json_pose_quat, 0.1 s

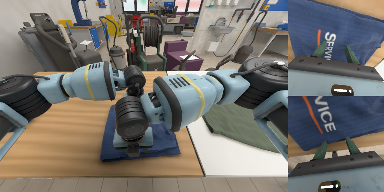R 349 31 50, 0 1 -100, 5 -100 -1, 60. L 514 33 50, 0 0 -100, 5 -100 0, 60. Base. Head 0 42. Camera 216 -2 439, 74 0 -67, 0 -100 0
{"right": {"position": [0.349, 0.031, 0.050], "rotation": [0.005, -1.000, -0.024, 0.000], "gripper": 0.060}, "left": {"position": [0.514, 0.033, 0.050], "rotation": [0.001, -1.000, -0.023, 0.001], "gripper": 0.060}, "base": [0.000, 0.000, 0.000], "head": [-0.001, 0.733]}

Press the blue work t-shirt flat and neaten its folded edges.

{"right": {"position": [0.349, 0.029, 0.031], "rotation": [0.004, -1.000, -0.024, 0.000]}, "left": {"position": [0.514, 0.033, 0.032], "rotation": [0.000, -1.000, -0.024, 0.000]}}
